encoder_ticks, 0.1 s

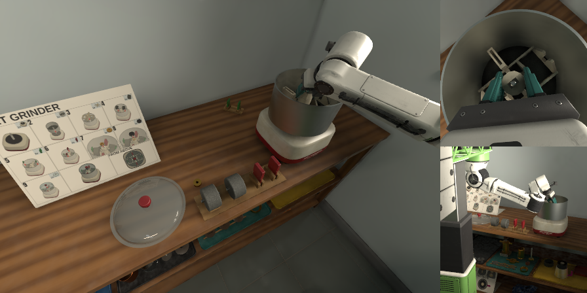R joints 97 69 -90 111 42 -78 -124, 759 -451 1031, 43 -38 -82, -67 -74 0, 42. Torso joints 484. Base. Camera 503 146 1402, 51 -41 -75, -63 -78 0
3146,2833,1029,3311,2523,1165,640,42,484,0,0,2048

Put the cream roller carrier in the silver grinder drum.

3149,2828,1024,3310,2516,1170,640,33,484,0,0,2048
